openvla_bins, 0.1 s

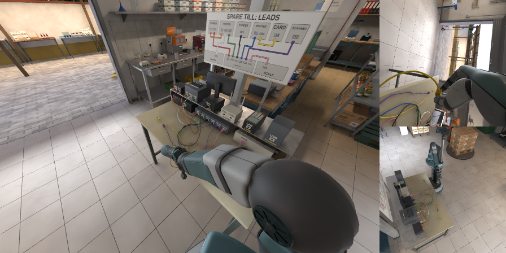R -93 125 704, 14 -1 99, -97 -21 13, 0, tips 15 34 124, 16 58 126, 6 39 70. Base. Head 32 42. Camera 766, 0 -74 -67

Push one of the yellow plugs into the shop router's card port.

113 135 120 127 122 125 0 128 128 128 128 128 128 128 128 128 128 128 128 128 128
